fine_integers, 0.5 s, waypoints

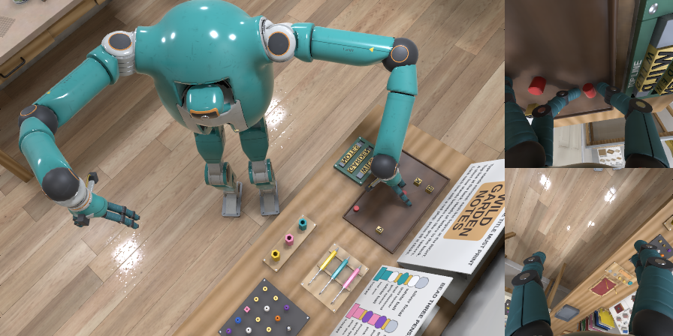R 529 -228 338, 0 0 -100, 0 100 0, 126, tips 0 -75 146, 12 74 147, -12 74 147. L 292 561 20, -29 26 -92, -83 -55 10, 65, tips 0 20 145, 12 -104 128, -12 -20 146. Base. Camera 910 274 1361, -45 -11 -89, 0 99 -12
52907,-22818,33843,-2,31395,19,12610,0,-7490,14558,1151,7363,14674,-1151,7364,14674,29230,56061,2002,-26287,14366,5830,6454,0,2011,14524,1152,-10351,12792,-1151,-1955,14616,0,0,0

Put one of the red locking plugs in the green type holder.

52897,-22815,33908,-2,31403,-3,12610,0,-7487,14560,1152,7360,14675,-1152,7360,14675,29226,56066,2090,-26284,14365,5825,5908,0,1603,14519,1152,-10304,12843,-1152,-1654,14716,-14,-1,-6
